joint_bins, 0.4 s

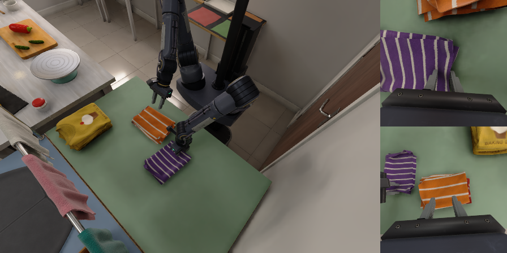R joints -41 13 -17 129 -49 32 61, 397 -122 964, 42 0 -91, 0 -100 0, 41. L joints -8 46 3 104 -40 36 -51, 468 116 814, 7 -1 -100, -99 9 -7, 29. Torso joints 496. Base. Camera 773 366 1747, -43 -29 -86, -65 75 7

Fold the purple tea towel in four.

128 128 128 128 128 128 128 95 129 129 129 125 128 129 126 40 128 128 128 128
